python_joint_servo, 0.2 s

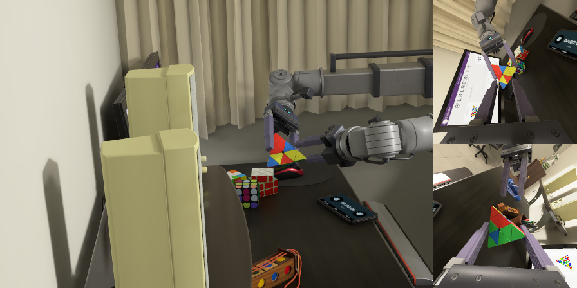R joints 4 105 105 62 -86 45, 689 -4 174, 12 87 -47, 72 25 64, 69. L joints 12 33 58 69 -72 34, 646 78 205, 48 -81 -34, -54 2 -84, 32. Torso joints 547. Camera 888 1553 726, -3 -95 -32, -100 5 -5
right.servo_j([0.068, 0.105, 0.105, 1.080, -1.509, 0.785])
right.gripper.move(0.069)
left.servo_j([0.205, 0.033, 0.058, 1.208, -1.257, 0.587])
left.gripper.move(0.032)
torso.move(0.547)

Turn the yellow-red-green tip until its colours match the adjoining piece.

right.servo_j([0.077, 0.109, 0.109, 1.122, -1.549, 0.378])
right.gripper.move(0.064)
left.servo_j([0.233, 0.059, 0.084, 1.250, -1.439, 0.892])
